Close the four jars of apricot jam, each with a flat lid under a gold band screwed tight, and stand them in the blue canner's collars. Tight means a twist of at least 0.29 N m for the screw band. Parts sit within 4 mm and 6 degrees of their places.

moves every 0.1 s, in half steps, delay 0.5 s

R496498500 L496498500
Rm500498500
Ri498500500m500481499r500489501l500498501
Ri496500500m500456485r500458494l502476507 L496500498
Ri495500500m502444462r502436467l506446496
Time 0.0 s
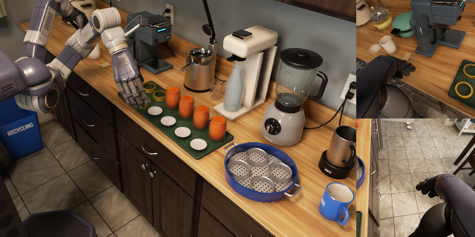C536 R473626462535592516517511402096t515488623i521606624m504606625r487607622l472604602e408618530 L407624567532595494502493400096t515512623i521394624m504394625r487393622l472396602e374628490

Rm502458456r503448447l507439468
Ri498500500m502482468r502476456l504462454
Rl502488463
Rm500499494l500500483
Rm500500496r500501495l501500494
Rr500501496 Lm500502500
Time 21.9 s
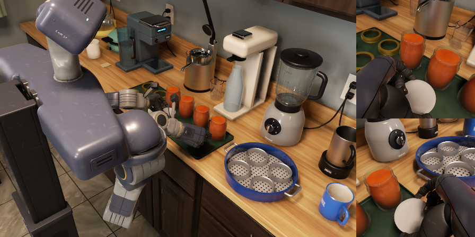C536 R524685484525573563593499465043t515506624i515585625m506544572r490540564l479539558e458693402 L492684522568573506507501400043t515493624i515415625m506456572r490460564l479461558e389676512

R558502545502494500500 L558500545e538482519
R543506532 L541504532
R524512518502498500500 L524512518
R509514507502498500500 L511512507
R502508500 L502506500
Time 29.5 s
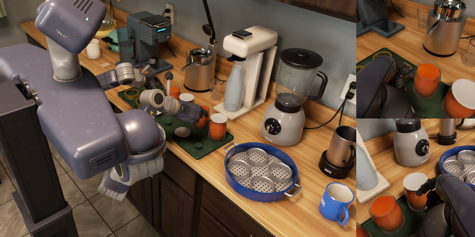C536 R514678500520573565596499472055t515500624i515594625m506544574r490540566l479539560e453686414 L482679541561579506507501400055t515501624i515405625m506456574r490460566l478461559e381672512

R494516499 L494514499
L498504496
hold
R500498496
R500500496 L502500498
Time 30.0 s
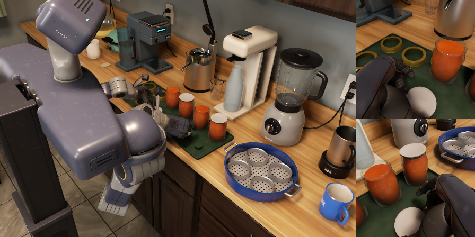C536 R508694501520573565596500471055t515500624i515594625m506544574r490540566l479539560e455691406 L475694541558582505507501400055t515501624i515405625m506456574r490460566l478461559e372675501

R500508500502500500500 L506512497500500502500
R502516502 L510524497
R502522504 L510526499
R503522506 L506520499
R502518504 L502510498
R502512502 L500502496
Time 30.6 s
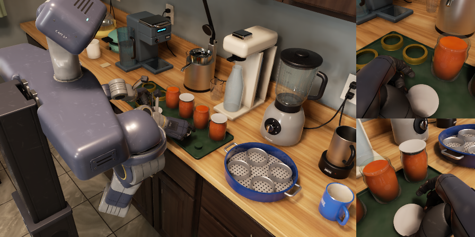C536 R507695501520573565596500471055t515500624i515594625m506544574r490540566l479539560e455691405 L475695541557582505507501400055t515501624i515405625m506456574r490460566l478461559e373676501

hold
R500500498
hold
L500498498
hold
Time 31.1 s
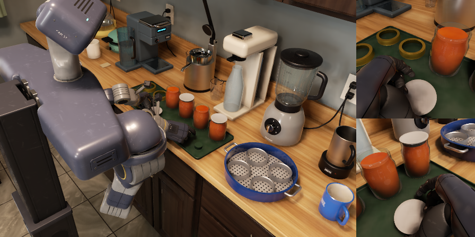C536 R508701503520573565596500471055t515500624i515594625m506544574r490540566l479539560e456691405 L477701541557582505507501400055t515501624i515405625m506456574r490460566l478461559e374677499

hold
L500498498
L500498500
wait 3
Rt500505500i500494500 Lt500495500i500507500
hold
Rt500505500i500495500 Lt500495500i500507500
Rt500505500i500495500 Lt500495500i500505500
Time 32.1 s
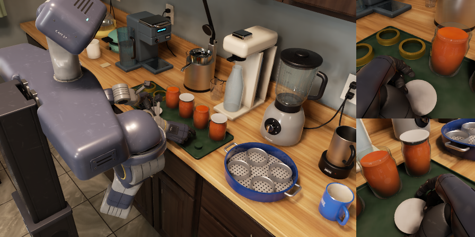C536 R508701503520573565596500471055t515500624i515594625m506544574r490540566l479539560e456691405 L477701542557582505507501400055t515501624i515405625m506456574r490460566l478461559e374677500

Rt500505500 Lt500495500
Rt500502500i500498500r500500499l500500499 Lt500498500i500503500
Rt500501500i500498500m500500499 Lt500499500i500503500m500500499r500500499l501500499
Rt500502500r500500498 Lt500499500m500500498
Rm500500498l500500499 Lt500498500r500500498
Ll500500499
R500492496i500498500 L500490496
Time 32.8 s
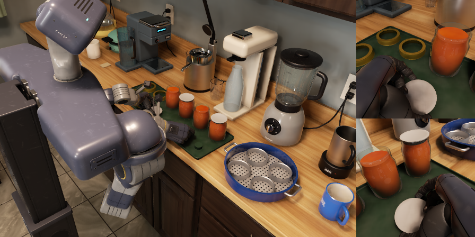C536 R508701503520573565596500471043t515507624i515586625m506544574r490540566l479539560e456691405 L477701542557582505507501400043t515493624i515415625m506456574r490460566l478461559e374677500

R500482496e489494507 L498474496e501492514
R500464496 L498452498e506486526
R500446496 L500432498e513482535
R500430498 L504414500e523474548
R500416498 L508400501e532464561
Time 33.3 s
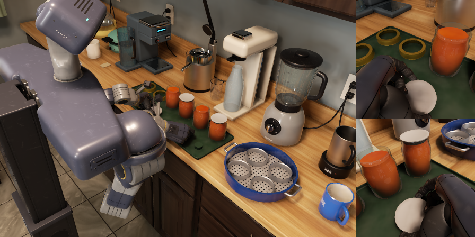C536 R508701503520573565596500471043t515507624i515586625m506544572r490540564l479539558e456691405 L477700542557582505507501400043t515494624i515415625m506456572r490460564l479461558e374677500

R511416505 L528414517e549460568
R528426519 L558448541e565464568
R548450536 L576478555e570468556
R563478550 L574494557e562474540
R565494550 L558504545e546484524
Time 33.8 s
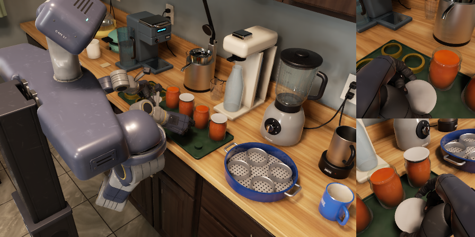C536 R508685503520573565596500471043t515507624i515586625m506544572r490540564l479539558e451687411 L477680542557582505507501400043t515494624i515415625m506456572r490460564l479461558e378671511

R556500543502500498500 L535512527e527498510
R541504530 L515512513e512504501
R524510518 Le504502500
R511512507
R504506500
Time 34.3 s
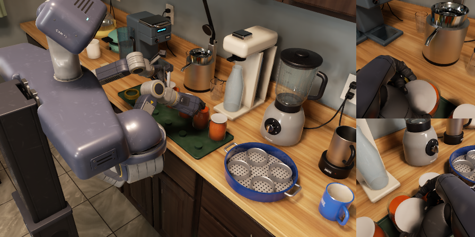C536 R522674514520574565596500471043t515507624i515586625m506544572r490540564l479539558e453677428 L495674556556582504507500400043t515494624i515415625m506456572r490460564l479461558e395663525

R500502498
hold
hold
hold
R500510496 L502510498
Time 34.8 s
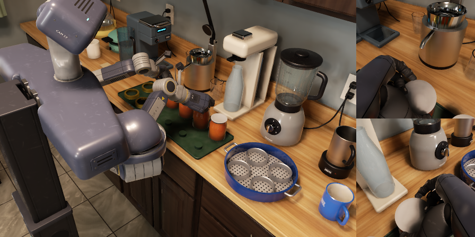C536 R528676519520573565596499471043t515507624i515586625m506544572r490540564l479539558e456675432 L497676558557582505507501400043t515494624i515415625m506456572r490460564l479461558e396663525

R502520498 L502520498
R502520498 L502520498
R500514496 L500514498
R498506496500498500500 L498506498
hold
L500498496
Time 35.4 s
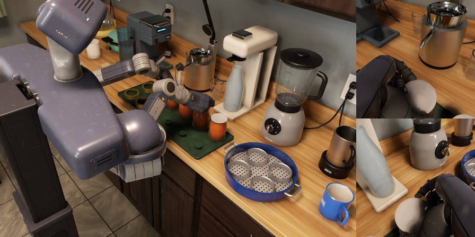C536 R528678519520573565596499471043t515507624i515586625m506544572r490540564l479539558e457676431 L497677558557582505507501400043t515494624i515415625m506456572r490460564l479461558e396664524

hold
hold
hold
Rt500501500i500499500 Lt500499500i500501500
Rt499500500i500499500 Lt500501500i500501500
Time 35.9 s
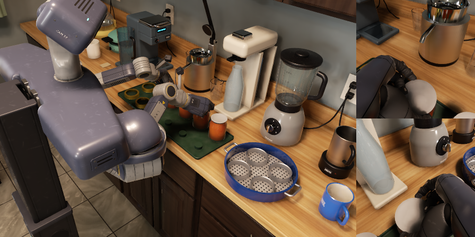C536 R528680519520573565596499472043t515507624i515586625m506544572r490540564l479539558e457677430 L497680558557582505507501400043t515494624i515415625m506456572r490460564l479461558e396666523

Rt500498500i500502500 Lt500502500i500498500
Rt500497500i500503500 Lt500503500i500497500
Rt500496500i500505500 Lt500504500i500495500
Rt500493500i500507500m500500501r500500501 Lt500508500i500490500m500500501r500500501l500500501
Rt500495500l500500501 Lt500508500i500489500
Rm500500502
Rr500500501 Lm500500501r500500501l500500501
hold
R499492494500500502500 L498492496502504502500
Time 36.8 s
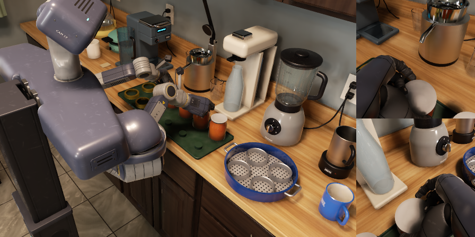C536 R528680519520573565596499472048t515504624i515590625m506544572r490540564l479539558e457677430 L497680558557582505507501400049t515498624i515411625m506456572r490460564l479461558e396666523

R499480490 L494480497506514503500
R496470482502502502500 L488472499509524505500e471474509
R495464472504504500500 L480470500509530507500l501500500
R498466454510508497500 L472476499509534509500
R500474432519516492500 L466486499511534509500
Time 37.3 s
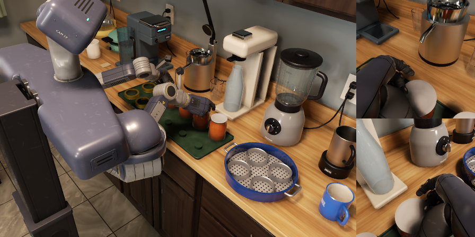C536 R528680519519573565596500472054t515500624i515594625m506544574r490540566l478539559e457677430 L497680558556582505506501400061t515505624i515401625m506456574r490460566l478461559e396665524

R502488419525520490500 L464494501511534509500
R504498419527522489500 L464496501511534509500
R509514429527522487500 L464496501509534509500e453470490
R515534442527522485500 L464498501509534509500e455470490
R518548458525520486500 L464498503511536509500e461472490
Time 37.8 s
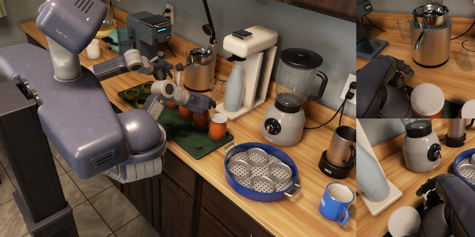C536 R528672509526567570594500465054t515500624i515594625m506544574r490540566l478539559e455680425 L491674558551586497478510403061t515505624i515401625m506456574r490460566l479461559e385659524

R521558470523518486500 L464498501511536509500
R520556480519514488500 L462496502511534509500
R515544487513510491500 L462498500511534509500
R507526493508506495500 L462498502511534509500
R504510496 L464500501509534511500
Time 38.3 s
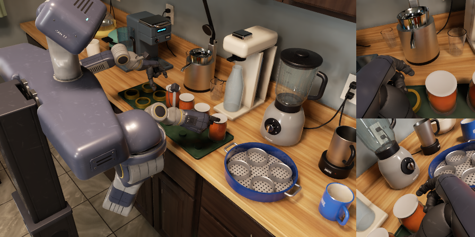C536 R532677492547544577585500448054t515500624i515594625m506544574r490540566l478539559e460693403 L480674559540591490446515417061t515505624i515401625m506456574r490460566l479461559e372652521

L466504501509534511500
R500500498500500500500 L468512499511536509500
L472518499511536509500
L478526498511534509500
L488532497509534509500e509502507
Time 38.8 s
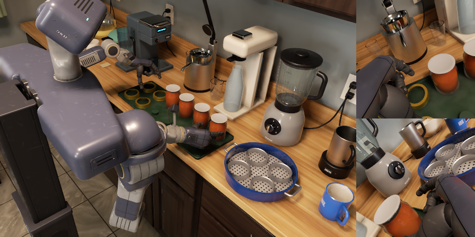C536 R536686490556532577581500441054t515500624i515594625m506544574r490540566l478539559e464695396 L470674560528595488421516440061t515505624i515401625m506456574r490460566l479461559e366648518

L494536497509534511500
L498536496511534511500
L502536496511534509500
R500498496 L502536496511534509500
L502536496511534509500
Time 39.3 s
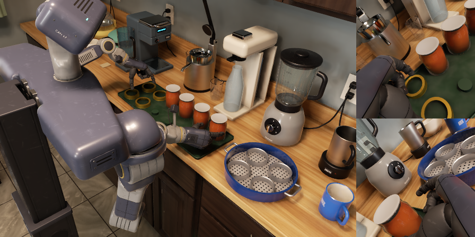C536 R536686490556532577581500441054t515500624i515594625m506544574r490540566l478539559e464696396 L462680560516598490405512471061t515505624i515401625m506456574r490460566l479461559e366649518

L500534496509532509500
L500532496509528507500e519496514
L502522496507518505500
L500508498502508502500
L500500498
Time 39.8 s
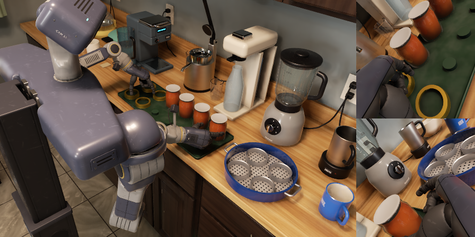C536 R536686490556532576581500441054t515500624i515594625m506544574r490540566l478539559e464696396 L462691560504600496400505504061t515505624i515401625m506456574r490460566l479461559e372651521

hold
hold
hold
hold
Rt500498500i500502500m500500504r500500501
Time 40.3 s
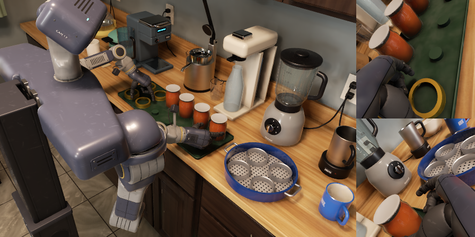C536 R536686490556532576581500441054t515500624i515594625m506544574r490540566l478539559e464696396 L462696561500600500402500519061t515505624i515401625m506456574r490460566l479461559e375651523

Rt500495500i502506500m499505523r500498512l501498506
Rt500491499i504509499m498528544r498512541l501500526
Rt500491499i505509499m498551544r495539554l497524546
Rt500493499i502504500m499551527r497565541l493560538
Ri502502500m499537508r500549517l490562517
Ri501501500m500518501r502526501l496539498
Rr501513498l500516494
Rl501506497
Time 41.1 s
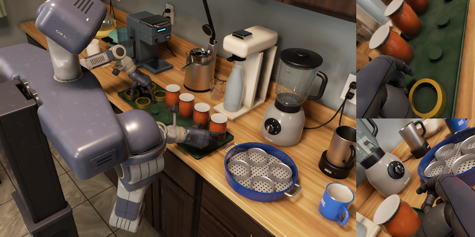C536 R536686490556532576581500441071t515493624i518602625m505557609r489541594l480536576e464696396 L462696561500600500402500519061t515505624i515401625m506456574r490460566l479461559e375651523

R502500498t500508501i500496501m500497499r500499499l501500500 L500500496
R507504505502500500500i500495501m500496499r500496499 L500510496
R516508517t500507501i500495501m500496500 L498520496502500502500
R523510526m500495500r500496500e487488533 L498522498
R525514532e488486541 L500516498
